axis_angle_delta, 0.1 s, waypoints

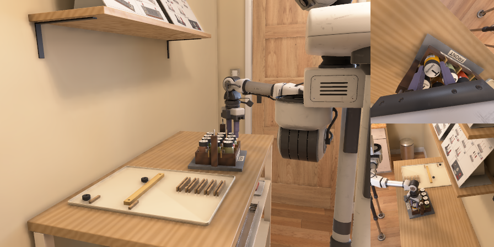R 524 -529 102, 0 0 -100, -75 66 0, 38. Base. Camera 249 817 422, 34 -92 -19, -94 -34 -4

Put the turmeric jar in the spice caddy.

gripper: 5.2
base: 0.0 0.0 0.0
